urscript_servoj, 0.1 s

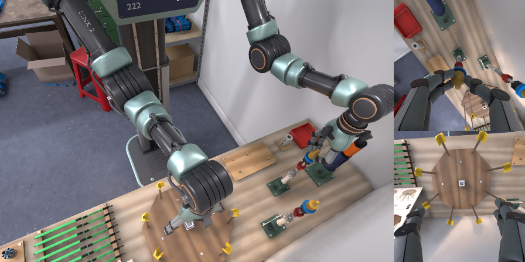R joints 41 -15 61 -11 -103 -83, 611 -110 1038, 0 0 -100, 0 100 0, 126, tips 0 -75 146, 12 74 147, -12 74 147. L joints 41 8 70 7 -111 144, 609 302 1073, 0 0 -100, 84 -54 0, 15, tips 0 16 145, 12 -16 146, -12 -16 146. Torso joints 897. Base. Camera 709 -212 1633, -47 32 -82, 44 89 9
servoj([0.7179, -0.2576, 1.0658, -0.1985, -1.7952, -1.4428]) # right
rq_move(0) # right
set_thumb([0.000, -0.075, 0.146]) # right
set_index([0.012, 0.074, 0.147]) # right
set_middle([-0.012, 0.074, 0.147]) # right
servoj([0.7131, 0.1402, 1.2174, 0.1145, -1.9330, 2.5169]) # left
rq_move(225) # left
set_thumb([0.000, 0.016, 0.145]) # left
set_index([0.012, -0.016, 0.146]) # left
set_middle([-0.012, -0.016, 0.146]) # left
set_torso([0.897])
set_base([0.000, 0.000, 0.0000])

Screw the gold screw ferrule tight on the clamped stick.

servoj([0.7169, -0.2574, 1.0673, -0.1983, -1.7955, -1.4432]) # right
servoj([0.7122, 0.1352, 1.2221, 0.1095, -1.9380, 2.0233]) # left
rq_move(254) # left
set_thumb([0.000, 0.007, 0.142]) # left
set_index([0.012, -0.009, 0.144]) # left
set_middle([-0.012, -0.009, 0.144]) # left
set_base([0.000, 0.000, -0.0001])
